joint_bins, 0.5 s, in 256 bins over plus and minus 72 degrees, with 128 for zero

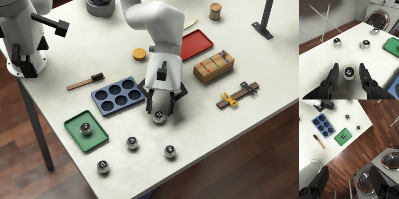R joints -36 -51 10 145 17 76 -76, 331 -399 313, 22 5 -97, 69 -71 12, 89. L joints 91 44 -42 115 165 28 -138, 479 -138 45, 56 -63 -53, -75 -66 0, 48. Camera 1096 -679 1197, -46 37 -81, 63 77 0

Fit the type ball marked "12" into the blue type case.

128 128 128 128 128 128 128 255 128 129 128 128 129 129 128 75
